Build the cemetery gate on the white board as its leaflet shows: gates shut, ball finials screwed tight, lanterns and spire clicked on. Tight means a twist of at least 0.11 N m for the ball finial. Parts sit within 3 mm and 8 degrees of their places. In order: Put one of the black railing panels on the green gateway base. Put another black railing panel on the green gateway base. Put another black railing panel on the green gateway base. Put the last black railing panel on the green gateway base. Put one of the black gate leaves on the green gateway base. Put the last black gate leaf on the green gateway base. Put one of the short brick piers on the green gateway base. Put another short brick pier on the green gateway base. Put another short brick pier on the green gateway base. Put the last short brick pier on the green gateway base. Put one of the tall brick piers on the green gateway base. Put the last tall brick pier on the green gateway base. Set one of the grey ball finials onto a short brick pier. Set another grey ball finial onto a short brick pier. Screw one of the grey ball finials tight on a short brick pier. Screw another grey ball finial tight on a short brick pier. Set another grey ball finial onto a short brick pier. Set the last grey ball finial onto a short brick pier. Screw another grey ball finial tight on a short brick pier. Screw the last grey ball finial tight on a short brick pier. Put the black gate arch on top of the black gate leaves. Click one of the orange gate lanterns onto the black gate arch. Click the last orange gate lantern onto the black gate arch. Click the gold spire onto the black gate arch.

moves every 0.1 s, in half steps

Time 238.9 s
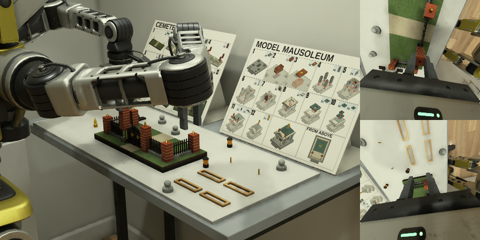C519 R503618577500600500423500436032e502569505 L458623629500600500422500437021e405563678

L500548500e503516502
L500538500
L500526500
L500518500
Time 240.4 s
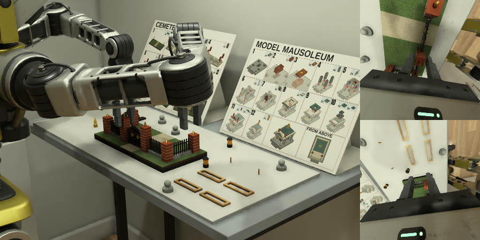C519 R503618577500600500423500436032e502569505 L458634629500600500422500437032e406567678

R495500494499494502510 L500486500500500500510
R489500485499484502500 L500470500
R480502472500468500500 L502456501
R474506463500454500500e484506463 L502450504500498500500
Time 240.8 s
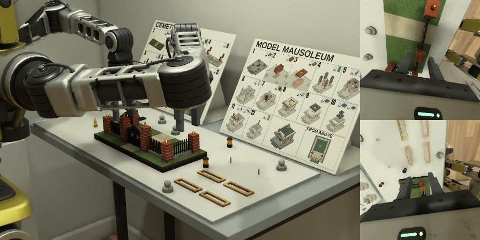C519 R501618574500600500432500427042e501570502 L458628629500600500422500437042e406565678

R471510458500442500500e481508458 L507460515500490500500
R469514457500434500500e478514454 L514480529500480500500
R469522457500434500500e476516457 L524494546500466500500
R471530461499440502500 L530500559499454502500
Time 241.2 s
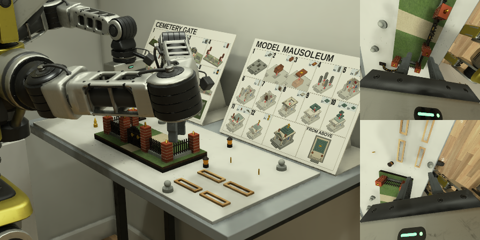C519 R494621565500600500471500404042e496572493 L461622635500600500433500426042e404562679

R475538466499452502500 L531502565500444500500
R479548471500462500500 L531502565500438500500
R483560476500472500500 L532502563500436500500e500496500
R488566482500482500500 L533504561502436501500
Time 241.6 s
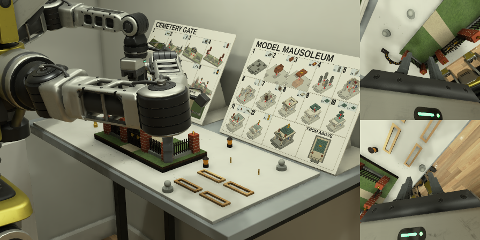C519 R490632558500600500501500400042e492577486 L467623649500600499471499404042e402563680

R492554490500492500500 L531508560503436499500
R498538496 L531514560500436500500
R498518499500500500500 L532516563500438500500
L530522562501440498500
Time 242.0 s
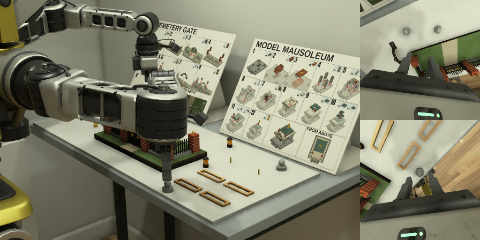C519 R489640557500600500505500400042e491578485 L474625662499600499519499402042e405565679

R500500500 L529528556501448498500e516512491
L527536553500458500500
L522546542500468500500
L516552530501478498500
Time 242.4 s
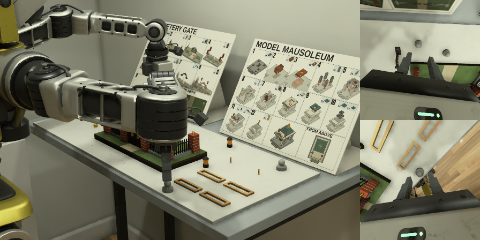C519 R489640557500600500505500400042e491579485 L480632672499600499548500412042e409570677

L509546518501488498500
L504534508
L502518501
hold
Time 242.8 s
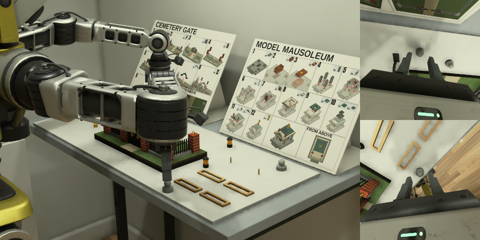C519 R489640557500600500505500400042e491579485 L481640676500600499555500416042e410574677

hold
hold
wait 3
R500502500500494500500 L502502501500494500500
R500502500500488500500 L502502501502488501500
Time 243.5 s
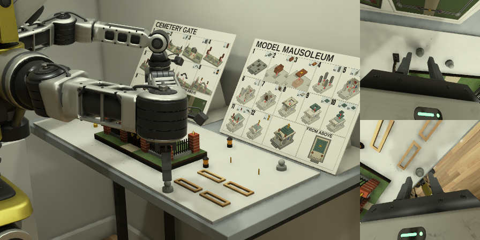C519 R489641557500600500507500400042e491579485 L481641676500600500556500417042e410574677

R500504500500478500500 L500506500502480501500
R502508501500472500500 L500508500500472500500
R502512501500472500500 L500512500500470500500
R500516500500476500500 L500514500501476498500
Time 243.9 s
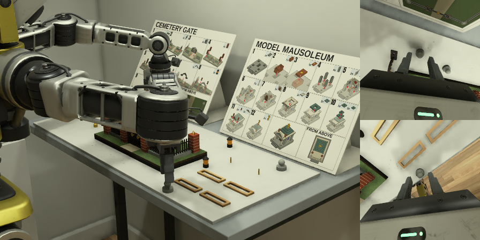C519 R489642557500600500525500403042e491579486 L481642676500600500570500429042e411575676

R500524500500486500500 L500524500501486498500
R500532500 L499534502e504508498
R500532500 L500532500e504512498
R500524500500500500500 L501520498e504508498
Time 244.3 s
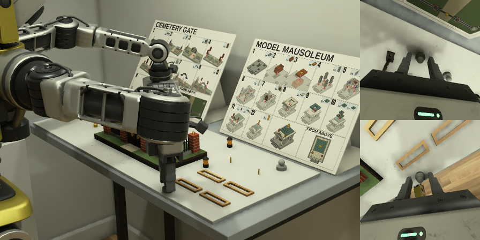C519 R489648557500600500531500405042e492580486 L481648676500600501575500433042e411577676

L500512500e500508500
Le500506500
R500500500
hold
